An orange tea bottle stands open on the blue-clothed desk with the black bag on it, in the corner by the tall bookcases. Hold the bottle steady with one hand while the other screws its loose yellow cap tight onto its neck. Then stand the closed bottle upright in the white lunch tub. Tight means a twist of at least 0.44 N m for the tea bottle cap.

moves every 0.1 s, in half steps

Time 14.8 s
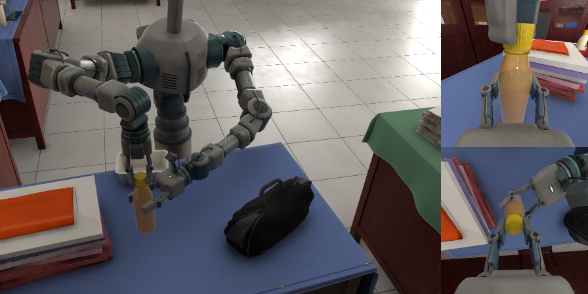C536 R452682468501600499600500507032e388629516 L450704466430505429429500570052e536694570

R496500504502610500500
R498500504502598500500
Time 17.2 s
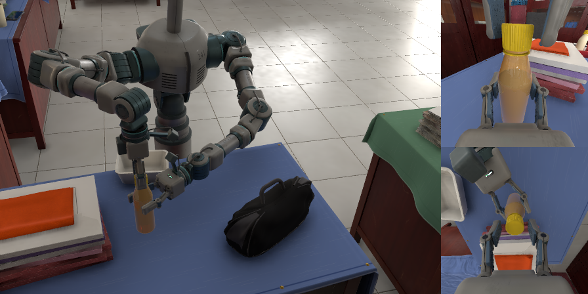C536 R452683468500600500531500405052e387630516 L450705466430506429429500570051e536693569

R500490504
R500478504
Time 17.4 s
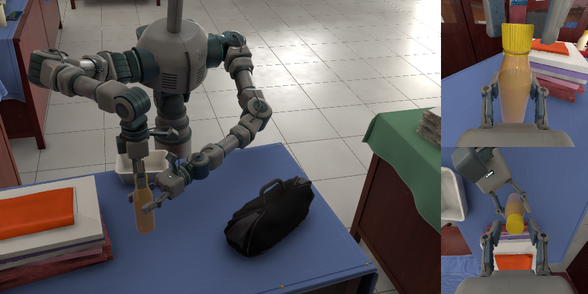C536 R452682468500600500531500405052e387629516 L450705466430506429429500570051e536693569

R496462504
R486446505
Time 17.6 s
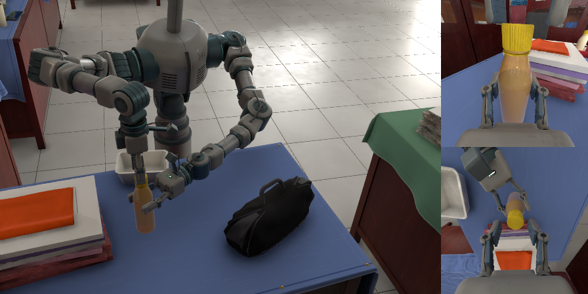C536 R451677469500600500531500405052e387628517 L450705466430505429429500570051e536693569

R469442509 L500492502
R447448514 L500482502
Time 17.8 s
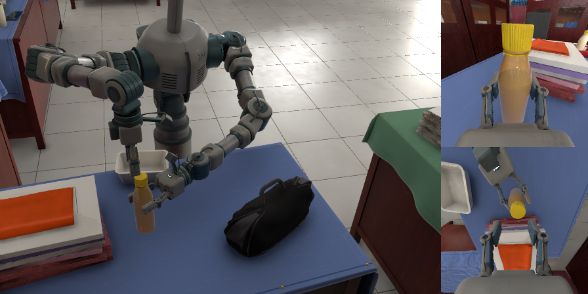C536 R447671469500600500530500405052e385627519 L450704466430506429429500570051e536693569

R428458520 L500460504
R416462523 L499438506
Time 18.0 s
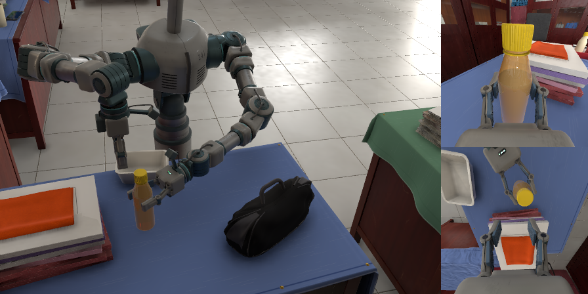C536 R438667471500600500531500405052e379627521 L450700466430506429429500570051e537691569

R414466523 L499426506
R418470523 L500424504
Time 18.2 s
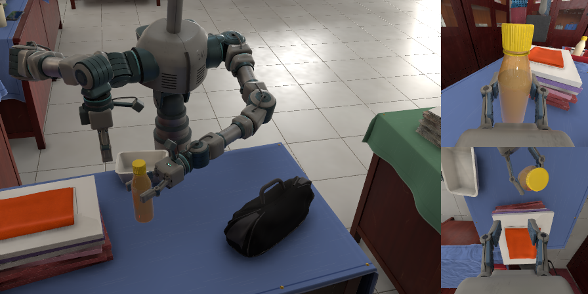C536 R429664473500600500531499405052e372629524 L450692466430506429429500570051e539684567

R434476519 L502436502
R455484515 L502454504
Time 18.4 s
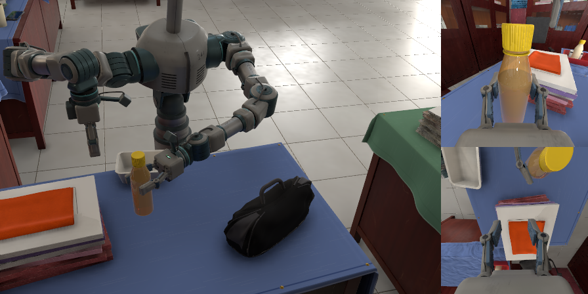C536 R422662475501600500531500405052e366631527 L450686466430506429429500570051e540677567

R477490508 L502472504
R492494505
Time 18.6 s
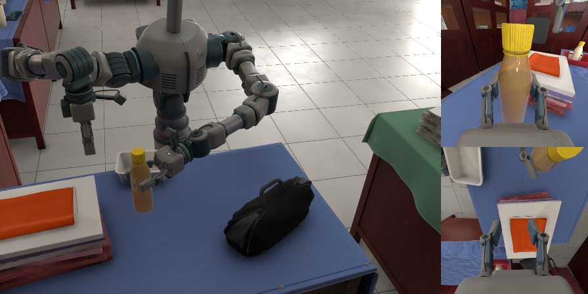C536 R420662475500600500531500405052e364632528 L450684466430506429429500570051e541675566

L500494504
hold
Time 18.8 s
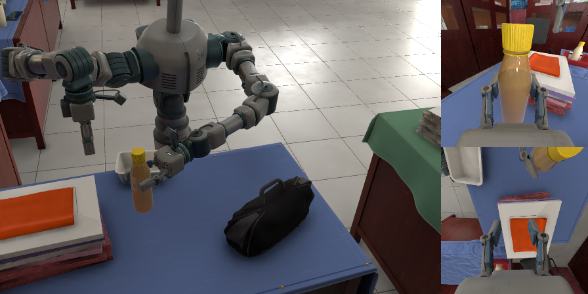C536 R420662475500600500531500405052e365632528 L450684466430506429429500570051e541675566

hold
L498494520
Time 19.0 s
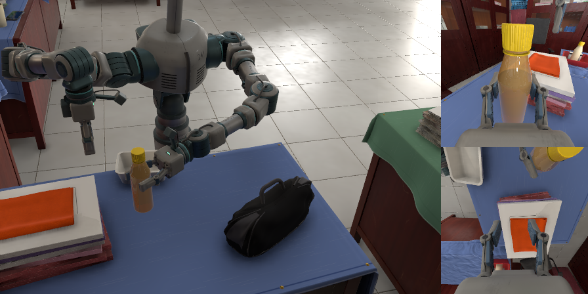C536 R420662475500600500531500405052e365632528 L450684466430506429429500570051e540675566

L494492539
L491492563498502500500
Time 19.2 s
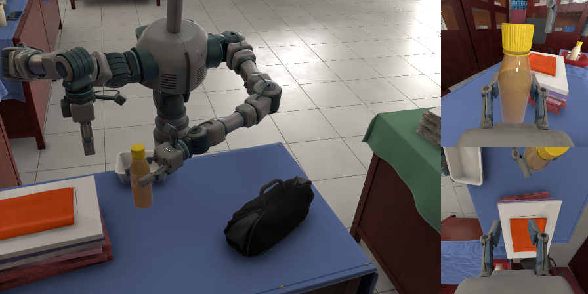C536 R420662475500600500531500405052e365632528 L449684471430506429429500570051e543674567

L485490588498506500500e540506516
L483490602
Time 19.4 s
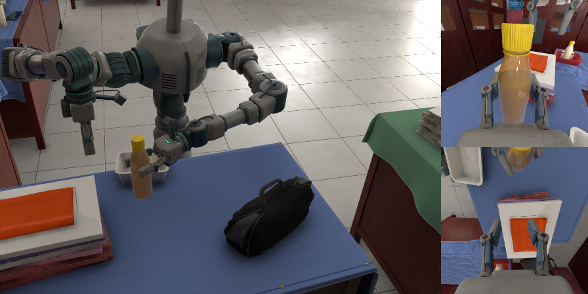C536 R420662475500600500531500405052e365632528 L447684482429505430430500571051e548674569

L481490605500506500500
L479492605
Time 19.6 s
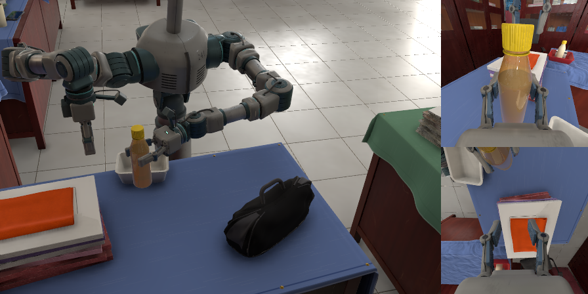C536 R420662475500600500531500405052e365632528 L446683493428506431431501573051e553673571

L481496605500506500500
L483500602
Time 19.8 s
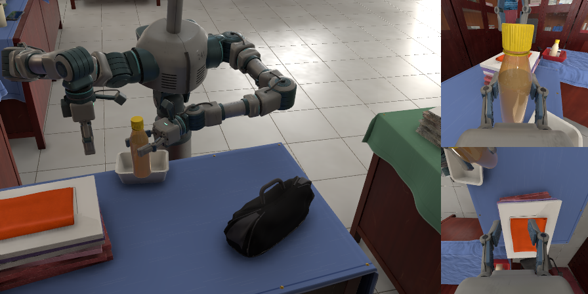C536 R420662475500600500531500405052e365632528 L444683504426506432432501574051e556673573

L482500600500506502500
L480504595
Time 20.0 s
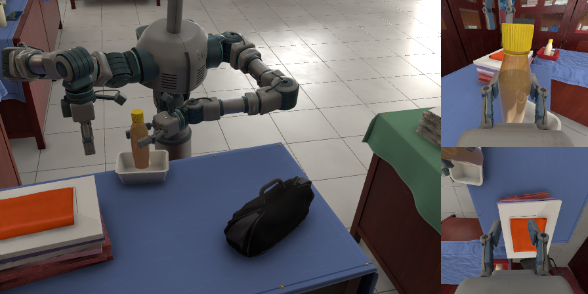C536 R420662475500600500531500405052e365632528 L442684515425505434434500575051e559674574

L483512586500504500500
L487528568
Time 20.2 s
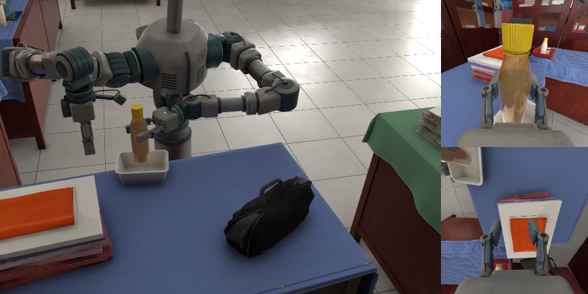C536 R420662475500600500531500405052e365632528 L440686523425506434434500575051e559676575

L492544543498504500500
L496558521
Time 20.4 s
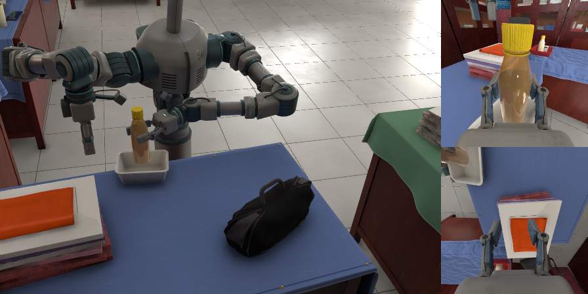C536 R420662475500600500531500405052e365632528 L439690527424505435435500576051e559681576

L499562508
L500552504
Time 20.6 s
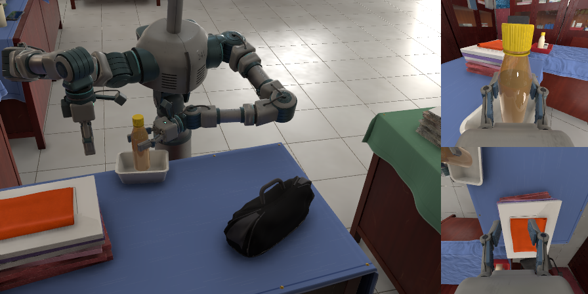C536 R420662475500600500531500405052e365632528 L439699527424505436435500576051e559688578

L500538502
L500522502
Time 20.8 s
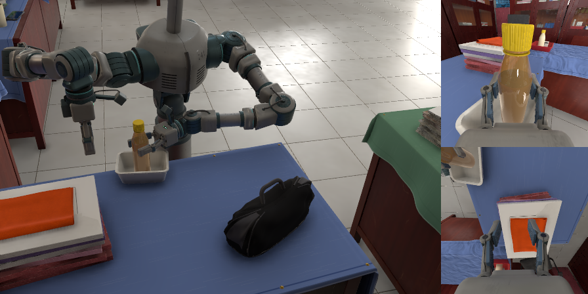C536 R420662475500600500531500405052e365632528 L439702527424505436435500576051e559693579

L500510504
L502502502
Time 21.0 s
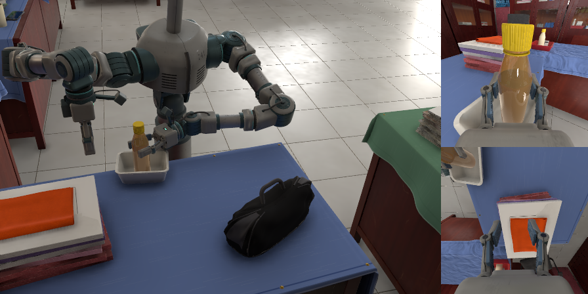C536 R420662475500600500531500405052e365632528 L439703527424505436435500576051e559694580

hold
hold
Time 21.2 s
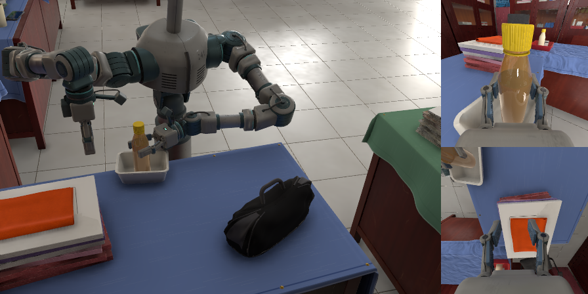C536 R420661476500600500531500405052e365632528 L439703527424505436435500576051e559694580

hold
L500500502500500500537
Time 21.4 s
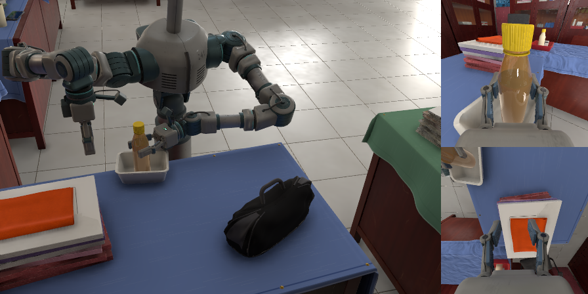C536 R420662475500600500531500405052e365632528 L439703527424505436435500576051e559694580

hold
L500498504
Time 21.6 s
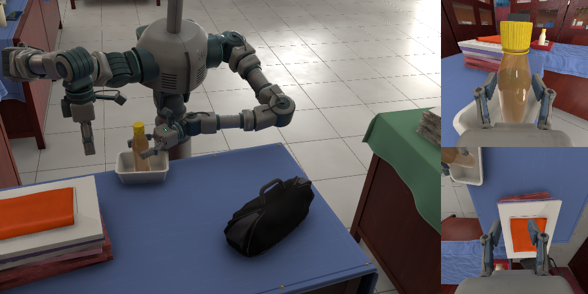C536 R420662475500600500531500405052e365632528 L439704527424505436435500576077e559695580

hold
hold
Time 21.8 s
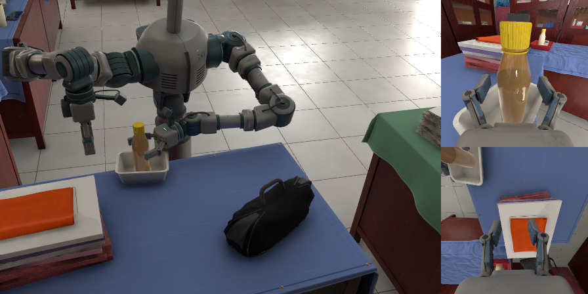C536 R420662475500600500531500405052e365632528 L439704527424505436435500576088e559695580

hold
L507494507
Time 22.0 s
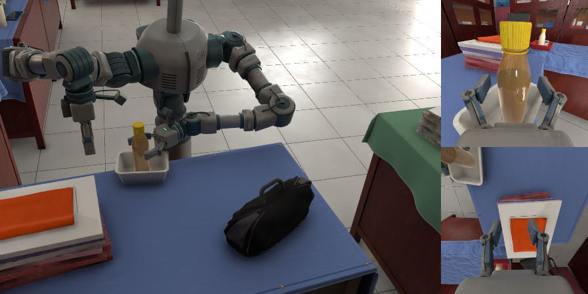C536 R420662475500600500531500405052e365632528 L439704527424505436435500576088e559695580

L520492518
L538488532
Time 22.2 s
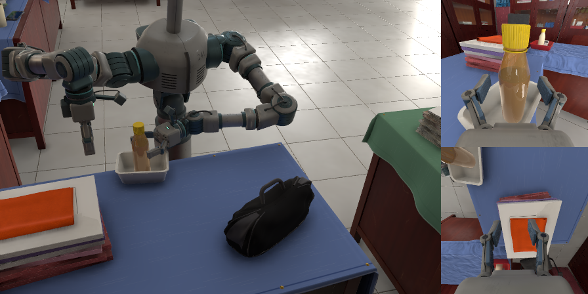C536 R420662475500600500531500405052e365632528 L442703530424505436435500576088e561694581

L553478549
L562466558
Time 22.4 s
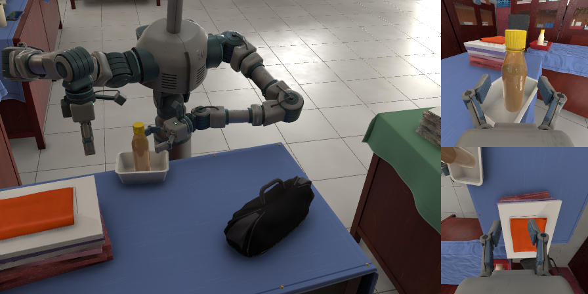C536 R420662475500600500531500405052e365632528 L449701535424505435435500576088e566693585

L564454558
L553454549
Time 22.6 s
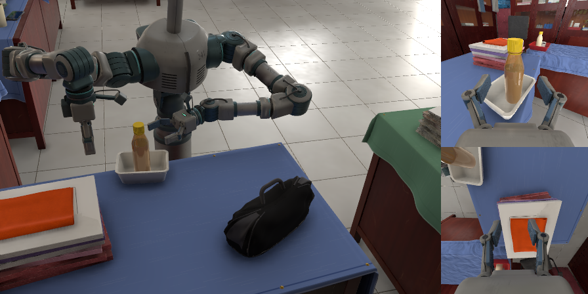C536 R420661476500600500531500405052e365632528 L456696541424505435435500576088e574688590

L536464534
L518478520
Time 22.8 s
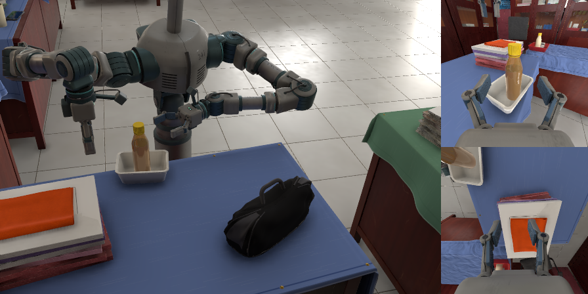C536 R420661476500600500531500405052e365632528 L459693544424505435435500576088e578685593

hold
hold
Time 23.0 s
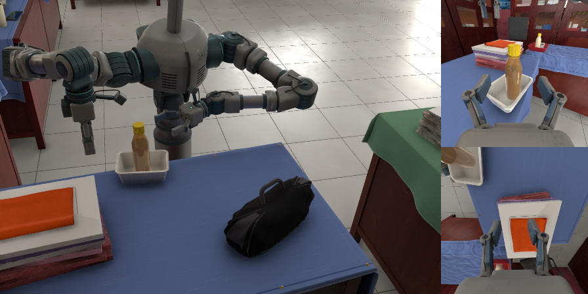C536 R420662475500600500531500405052e365632528 L459692544424505435435500576088e579684594

L500496502
hold
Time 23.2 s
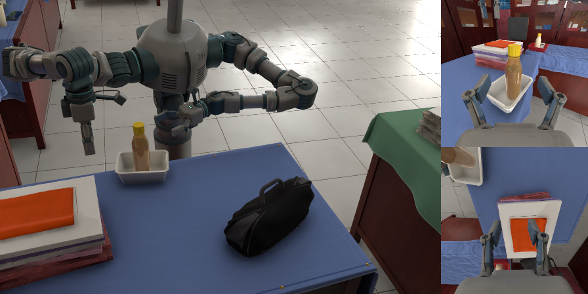C536 R420662475500600500531500405052e365632528 L459692544424505436435500576088e579684594

hold
hold
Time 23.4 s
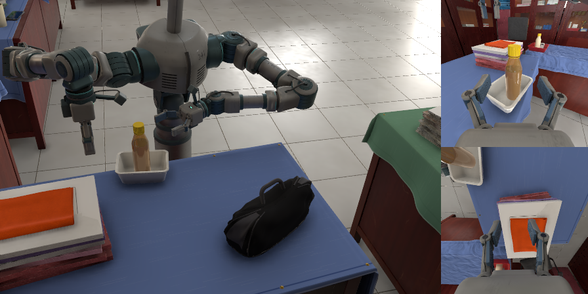C536 R420662475500600500531500405052e365632528 L459692544424505436435500576088e579684594

hold
hold
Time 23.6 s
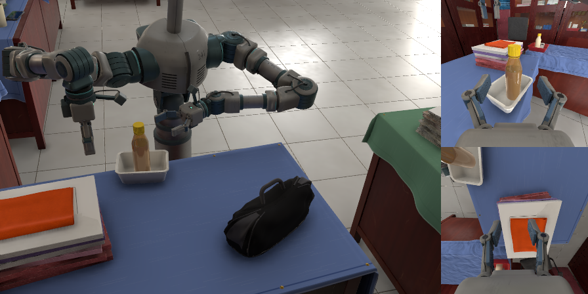C536 R420662475500600500531500405052e365632528 L459692544424505436435500576088e579684594

done
